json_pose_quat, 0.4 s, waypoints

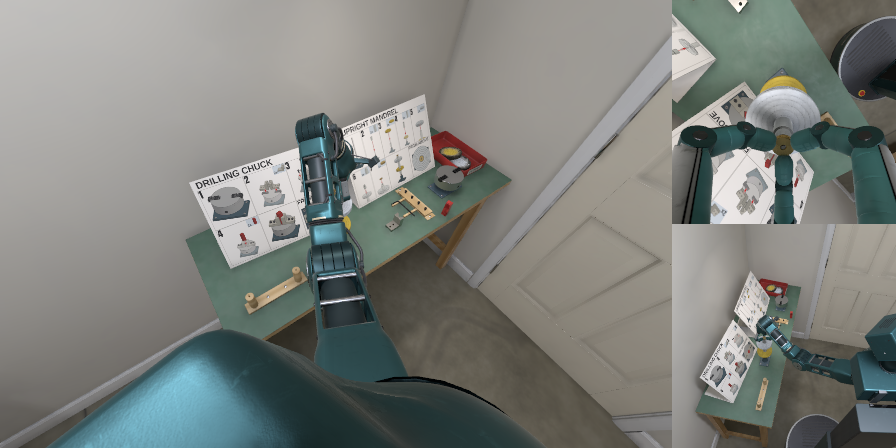R 452 441 265, 0 0 -100, -98 -19 0, 18, tips 0 -17 136, 14 8 136, -16 9 136. Base. Head 46 52. Camera 81 54 825, 42 44 -79, 72 -69 0
{"arm": {"position": [0.452, 0.441, 0.265], "rotation": [0.000, -0.772, 0.635, 0.003], "gripper": 0.018, "thumb": [0.000, -0.017, 0.136], "index": [0.014, 0.008, 0.136], "middle": [-0.016, 0.009, 0.136]}, "base": [0.000, 0.000, 0.000], "head": [0.806, 0.913]}

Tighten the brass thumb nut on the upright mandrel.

{"arm": {"rotation": [0.001, -0.450, 0.893, 0.001], "gripper": 0.003, "thumb": [0.000, -0.015, 0.135], "index": [0.011, 0.006, 0.135], "middle": [-0.011, 0.006, 0.134]}, "base": [0.000, 0.000, -0.001]}
